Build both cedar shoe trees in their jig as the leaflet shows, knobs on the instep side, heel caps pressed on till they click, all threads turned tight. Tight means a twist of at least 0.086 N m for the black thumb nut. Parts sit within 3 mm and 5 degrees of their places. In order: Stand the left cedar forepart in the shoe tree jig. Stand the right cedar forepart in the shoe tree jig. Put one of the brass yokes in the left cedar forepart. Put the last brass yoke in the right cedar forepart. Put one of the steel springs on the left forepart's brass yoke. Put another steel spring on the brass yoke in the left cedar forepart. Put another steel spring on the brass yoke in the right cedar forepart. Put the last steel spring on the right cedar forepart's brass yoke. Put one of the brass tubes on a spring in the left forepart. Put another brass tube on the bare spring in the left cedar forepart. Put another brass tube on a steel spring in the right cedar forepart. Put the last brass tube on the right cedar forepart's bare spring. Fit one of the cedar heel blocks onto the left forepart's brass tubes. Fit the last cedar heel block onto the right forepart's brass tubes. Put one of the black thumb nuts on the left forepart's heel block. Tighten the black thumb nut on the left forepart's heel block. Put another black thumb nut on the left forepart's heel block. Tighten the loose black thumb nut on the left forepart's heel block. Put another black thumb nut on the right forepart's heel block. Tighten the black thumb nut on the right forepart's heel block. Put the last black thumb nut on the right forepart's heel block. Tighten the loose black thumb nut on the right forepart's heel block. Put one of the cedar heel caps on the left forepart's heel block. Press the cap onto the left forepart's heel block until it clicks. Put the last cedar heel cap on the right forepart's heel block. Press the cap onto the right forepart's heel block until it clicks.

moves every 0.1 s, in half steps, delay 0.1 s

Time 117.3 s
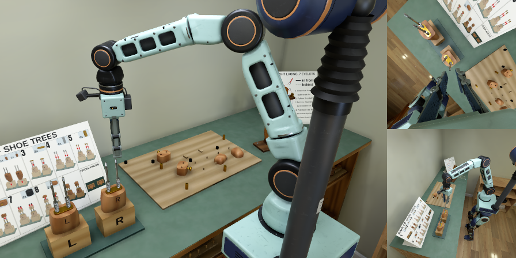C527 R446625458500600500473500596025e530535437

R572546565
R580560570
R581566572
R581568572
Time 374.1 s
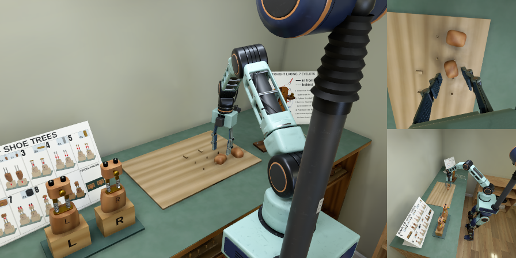C527 R536687558500600500585500447059e543567486

R498554499
R500534500
R500516500
hold
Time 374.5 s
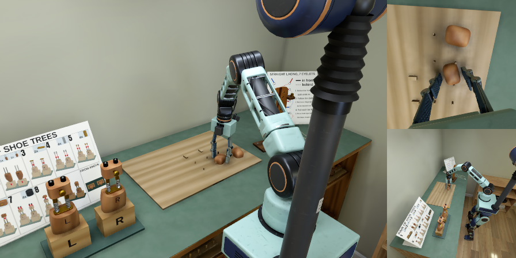C527 R536696558500600500584500446059e542572489

hold
hold
R500498500500500500460
R500500500500500500460
R500500500500500500460
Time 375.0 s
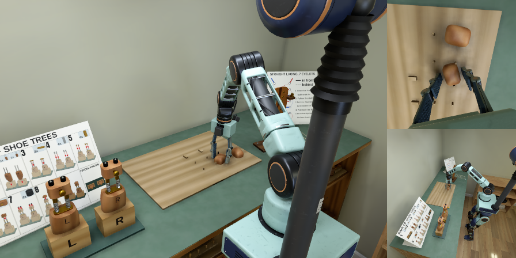C527 R536696558500600500584500446050e542572489

R501500498500500500460
R500500500500500500490
R500500500500500500490
R500500500500500500490
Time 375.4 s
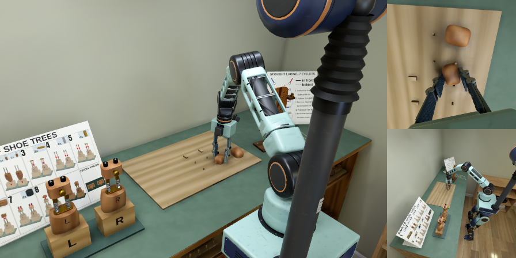C527 R536696558500600500584500446042e542572489

hold
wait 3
R500488500
R498470499
R493444492
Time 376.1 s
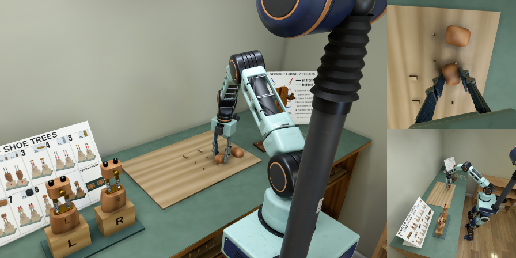C527 R536694558500600500584500446042e542571488

R483424483
R464412461498502499500
R444410442
R430412429498504499500
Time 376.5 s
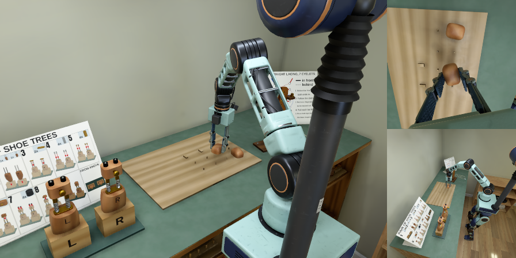C527 R529674550500600501584501445042e539556477

R427418424498506499500
R425424423498506499500
R423426422498508499500
R420428420497508500500
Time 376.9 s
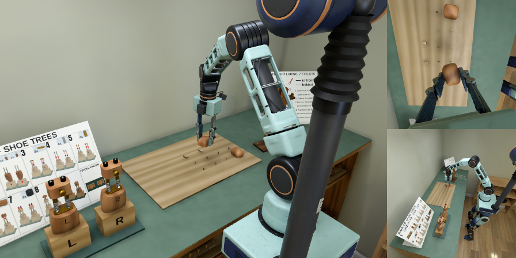C527 R512657533500600501581501441042e535543460

R420432417497508500500
R420438417498510499500
R416438414498510499500
R415442413497508500500
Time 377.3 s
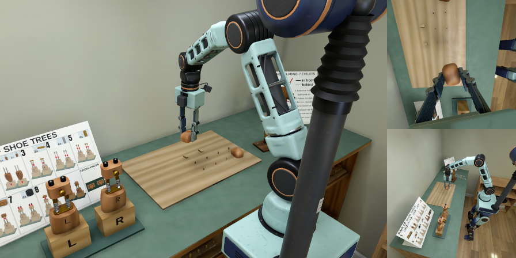C527 R497644517500600501577500436042e534537448

R416446414497508500500
R413450412497508500500
R413456412498508499500
R412460411498508499500
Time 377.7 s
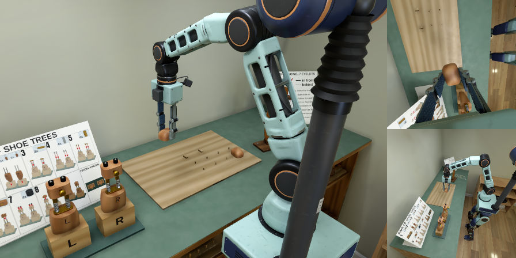C527 R475631495501600500572500431042e532533435

R410464410499510502500
R411468408499510502500
R411472408500508500500
R408478408500508500500
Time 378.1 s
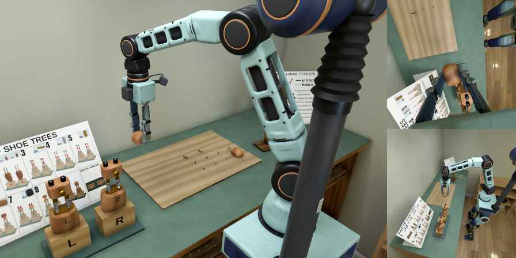C527 R456624475501600501567500426042e527533428

R408482409497508500500
R408486406497506500500
R406490405499506502500
R406496405
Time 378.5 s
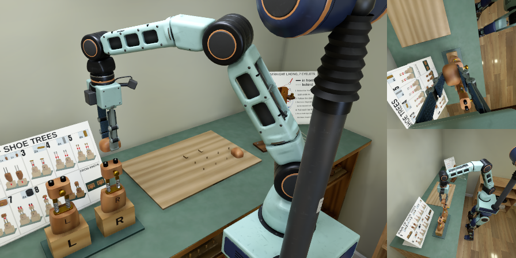C527 R435620454501600500563499422042e516539423

R413500409499504502500
R422502421
R435504436
R456504455
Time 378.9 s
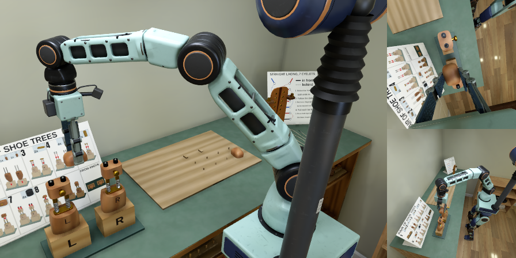C527 R418621437501600500561499421042e503548419

R473502473
R488500489
hold
R498500499
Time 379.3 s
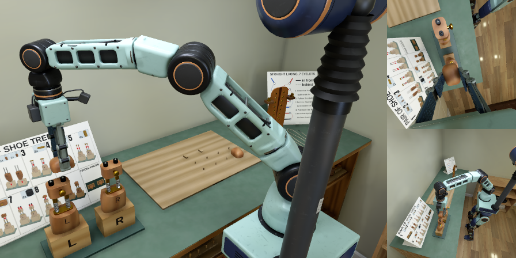C527 R414621433500600500561500421042e501551418

hold
hold
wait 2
R500502500
R497506498
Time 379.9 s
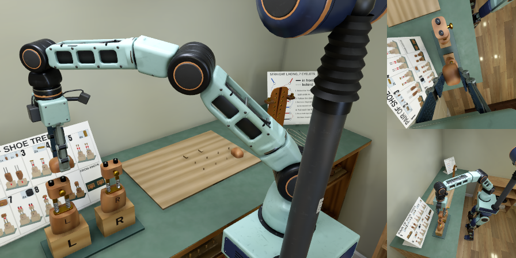C527 R414621433500600500561500421042e501551418

R495508496
R494508495
R496508495
R496508495
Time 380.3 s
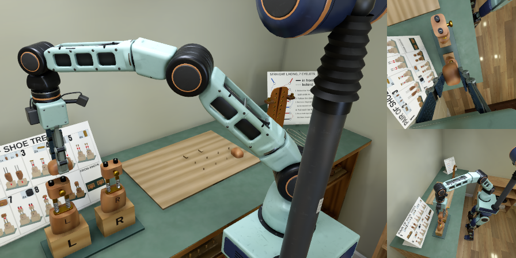C527 R413623432500600500561500421042e500552417

R495508496
R495508496
R495508496
R495508494
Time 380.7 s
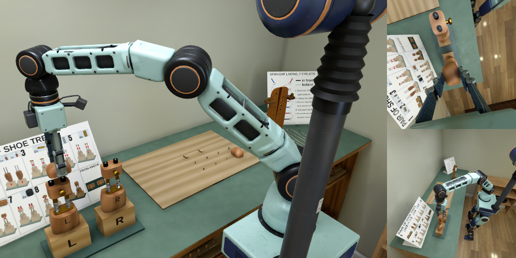C527 R412625431500600500561500421042e499553417

R494508495
R495508496
R495508496
R495508496
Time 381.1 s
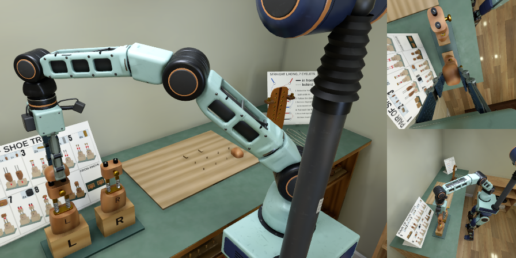C527 R411627430500600500561500421042e498554417

R497510498
R500510500
R500510500
R500510500
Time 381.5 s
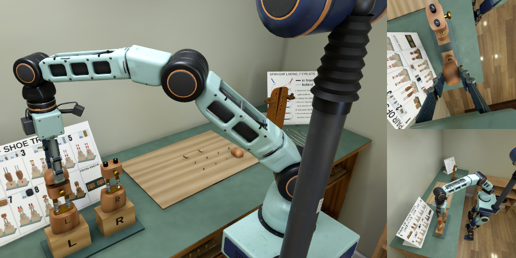C527 R410629430500600500561500421042e497555417

R501512498
R500510500
R500508500
R500510500
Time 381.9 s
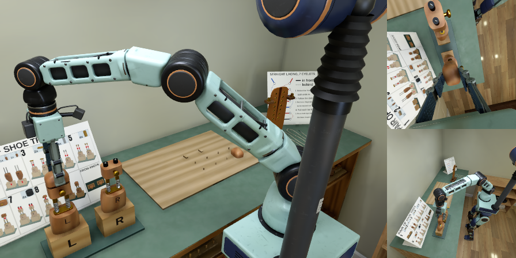C527 R410631429500600500561500421042e497555416

R500510500
R500510500
R500500500
hold
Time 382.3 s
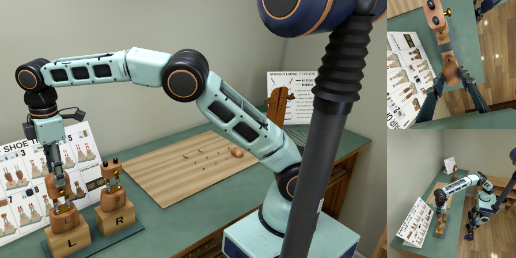C527 R410632429500600500561500421042e497555416

hold
hold
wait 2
R500500500500500500513
hold
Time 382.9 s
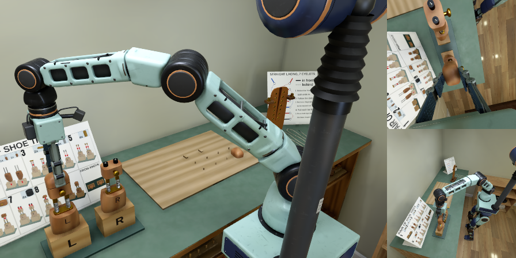C527 R410632429500600500561500421043e497555416

hold
hold
R500494500
R500478500
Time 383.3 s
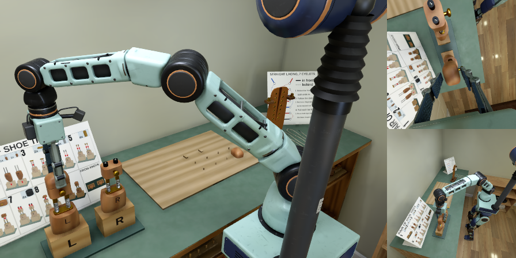C527 R410632429500600500561500421055e497555416

R500466500
R500464500
R500472500
hold
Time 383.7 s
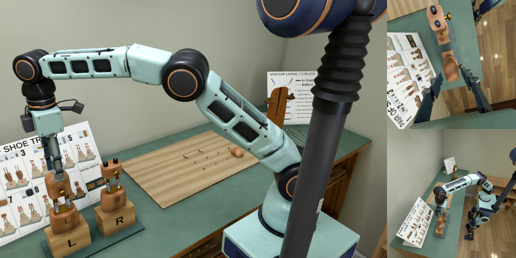C527 R410625429500600500561500421055e497555417

hold
hold
R500500500501500498464
hold
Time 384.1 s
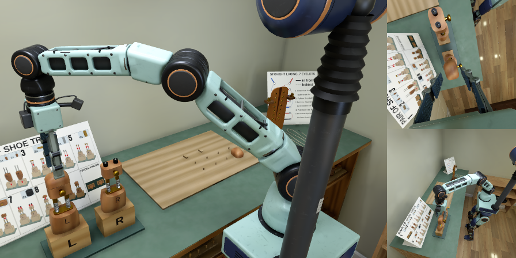C527 R410624429500600500561500421055e497555417

R500500500500500500500
R500500500
hold
hold
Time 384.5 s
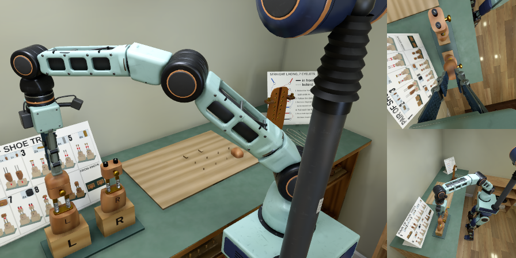C527 R410624429500600500561500421019e497555417

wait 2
R500502500
R500506500
R500510500
R500512500
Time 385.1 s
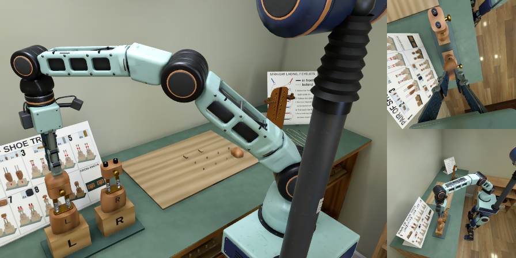C527 R410625429500600500561500421019e497555417

R500512500
R500512500
R500516500
R500520500
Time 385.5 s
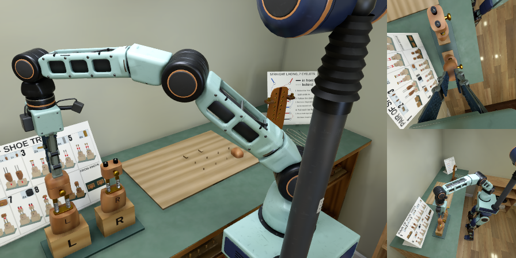C527 R410626429500600500561500421019e497555416

R500524500
R500530500
R498534499
R500536500
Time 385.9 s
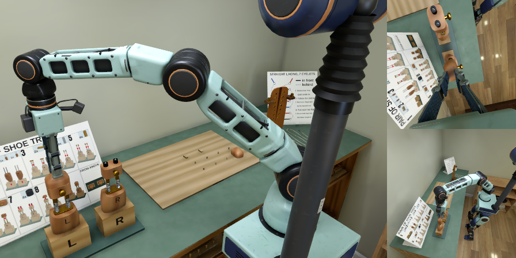C527 R410626429499600500561501421019e497555416

R500542500
R500546500
R497504500500500497500
hold
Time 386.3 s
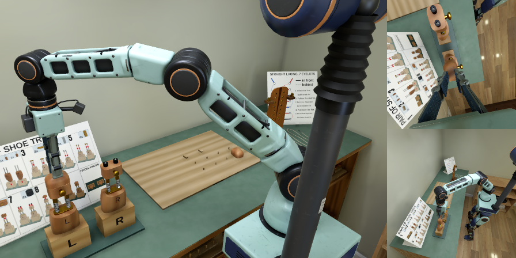C527 R410626429498600501561501421019e497555416

hold
hold
hold
hold
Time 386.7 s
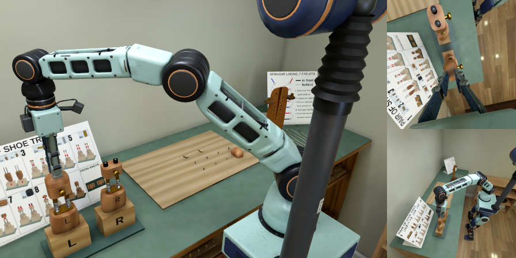C527 R410626429499600500561501421019e497555416

R502492501
R503478502500500497539
R513458512
R528452526500498500500
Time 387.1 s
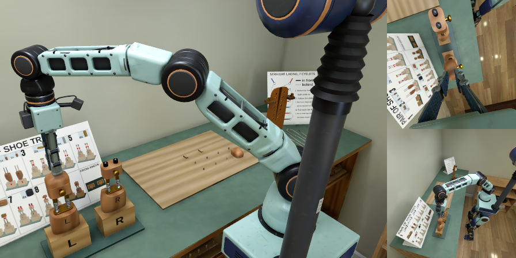C527 R411623430501600500561500421022e497555416

R554462552500496500500
R575478574500494500500
R588494586500488500500
R595504591500484500500
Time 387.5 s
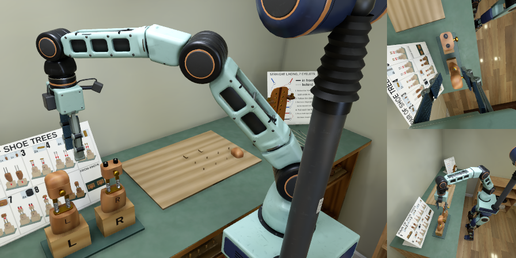C527 R426616445500600500566500425058e511542421

R594512588500480500500
R593516590500476500500
R593520590501472498500
R593524590501468498500
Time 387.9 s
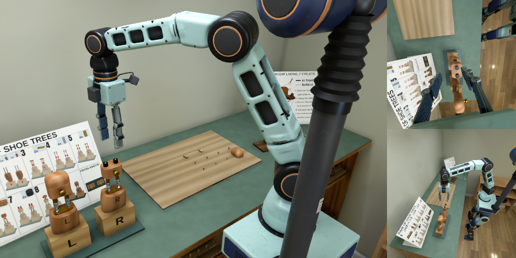C527 R444619462499600500576501435058e522535425

R593528590501468498500
R593530590501468498500
R590532588501468498500
R588536586501468498500
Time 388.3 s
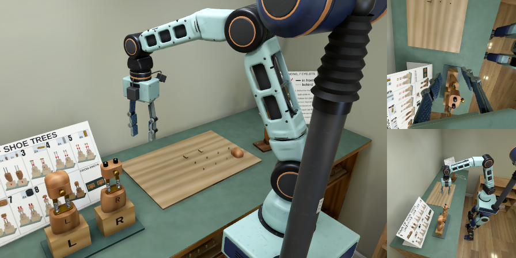C527 R467626485500600500591500459058e533531431

R590538588501468498500
R590540588500466500500
R590542588500466500500
R588544586503468500500
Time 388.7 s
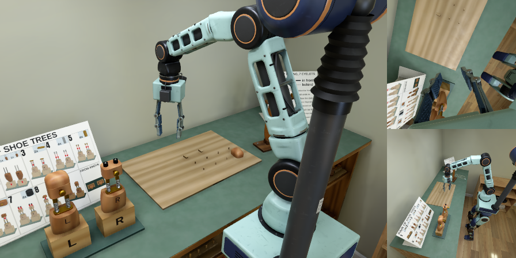C527 R485634502500600499598500480058e536532437

R586546585503468500500
R588546586501468498500
R586548585501468498500
R589550585503468500500
